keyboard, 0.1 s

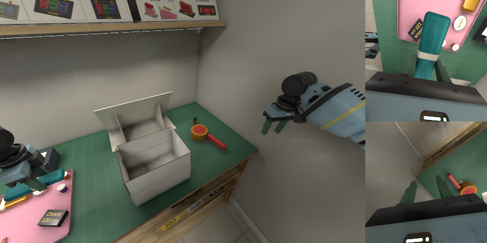R 371 382 417, 0 100 3, -99 0 -13, 50. L -478 444 234, 0 100 1, -51 -1 86, 45. Base. Camera 626, 0 62 78, 100 0 0

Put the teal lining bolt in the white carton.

L> d20 r11 w8 x9
